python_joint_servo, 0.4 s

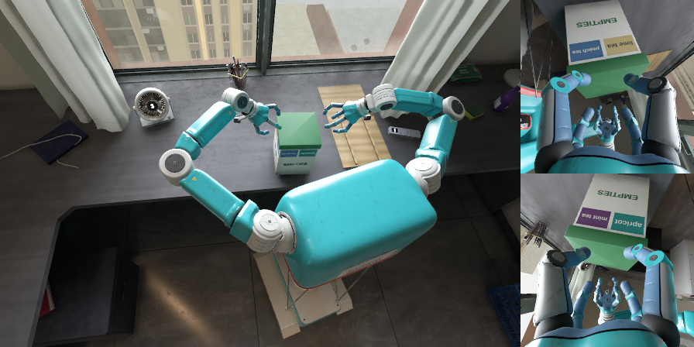R joints 67 70 -36 134 90 -68 -41, 393 -137 1060, 35 57 -75, -59 75 30, 64, tips 0 -39 123, 39 0 123, 0 39 123, -39 0 123. L joints 88 59 -64 100 -58 63 81, 462 80 1058, -3 -65 -76, 91 29 -29, 65, tips 0 39 123, 39 0 123, 0 -39 123, -39 0 123. Torso joints 394. Base. Camera -191 412 1930, 45 -21 -87, -35 -93 4
right.servo_j([1.166, 1.216, -0.637, 2.341, 1.576, -1.189, -0.717])
right.gripper.move(0.064)
right.move_thumb(0.000, -0.039, 0.123)
right.move_index(0.039, 0.000, 0.123)
right.move_middle(0.000, 0.039, 0.123)
right.move_ring(-0.039, 0.000, 0.123)
left.servo_j([1.530, 1.022, -1.122, 1.744, -1.015, 1.107, 1.407])
left.gripper.move(0.065)
left.move_thumb(0.000, 0.039, 0.123)
left.move_index(0.039, 0.000, 0.123)
left.move_middle(0.000, -0.039, 0.123)
left.move_ring(-0.039, 0.000, 0.123)
torso.move(0.394)
base.move(0.000, 0.000, 0.000)

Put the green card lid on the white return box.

right.servo_j([1.167, 1.223, -0.630, 2.338, 1.589, -1.190, -0.725])
right.gripper.move(0.065)
right.move_middle(0.000, 0.038, 0.123)
right.move_ring(-0.038, 0.000, 0.123)
left.servo_j([1.533, 1.023, -1.119, 1.738, -1.012, 1.113, 1.405])
